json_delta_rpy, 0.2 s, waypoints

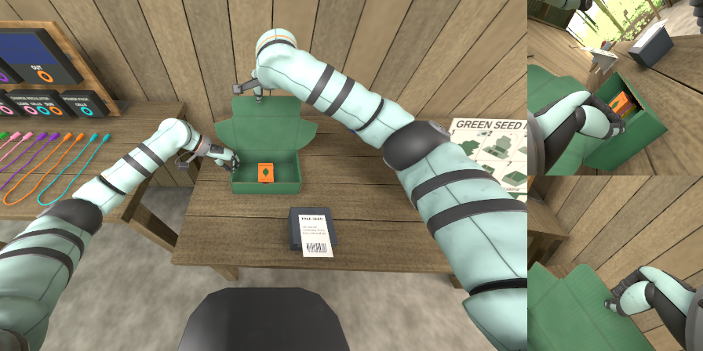R 642 17 284, 25 5 -97, 95 20 26, 0, tips 14 35 104, 16 45 105, 4 43 104. L 534 111 86, 2 -18 -98, -8 98 -18, 0, tips 12 -35 105, 17 -41 105, 3 -44 106. Base. Head 0 44. Camera 151 1 557, 61 0 -80, 0 -100 0

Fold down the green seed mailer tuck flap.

{"right": {"position": {"x": -10.0, "y": 0.0, "z": 0.0}, "rotation": {"roll": 0.7, "pitch": -3.5, "yaw": 0.0}, "thumb": {"thumb_x": 4.7, "thumb_y": 35.1, "thumb_z": -24.2}, "index": {"index_x": -0.6, "index_y": -27.5, "index_z": -16.9}, "middle": {"middle_x": 0.9, "middle_y": -12.5, "middle_z": -7.3}}, "left": {"position": {"x": 0.6, "y": 0.4, "z": -5.4}, "rotation": {"roll": 0.4, "pitch": 0.3, "yaw": 0.0}, "thumb": {"thumb_x": 2.0, "thumb_y": -14.0, "thumb_z": -6.0}, "index": {"index_x": -1.0, "index_y": 9.5, "index_z": -4.0}, "middle": {"middle_x": 0.8, "middle_y": 6.0, "middle_z": -2.2}}, "base": {"forward": 0.0, "left": 0.1, "turn_left": 0.0}}
